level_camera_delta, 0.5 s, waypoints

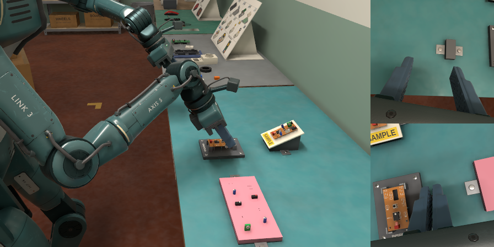R 112 426 722, 55 83 6, 10 0 -99, 4. L -9 360 987, 59 81 -3, -4 -1 -100, 50. Base. Camera 494, 0 46 89, 100 -1 0

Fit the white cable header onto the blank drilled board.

R500518553501500498496 L500500500 B500500500
